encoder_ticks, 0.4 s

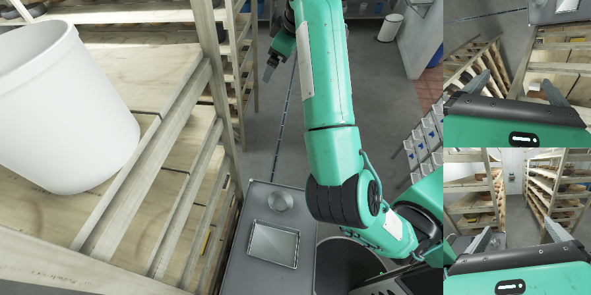R joints 40 66 52 140 -61 90 21, 268 -327 1664, 76 62 -19, 65 -75 16, 110. L joints 165 34 -125 65 -53 103 -130, 528 340 1856, 44 -1 -90, -42 88 -21, 110. Torso joints 926. Camera 96 680 2190, 60 -18 -78, -45 -88 -14
2500,2803,2641,3642,1352,3070,2291,110,3921,2440,622,2785,1440,3217,570,110,926

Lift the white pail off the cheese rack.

2500,2804,2640,3642,1352,3069,2291,110,3902,2507,732,2790,1263,3197,694,110,925
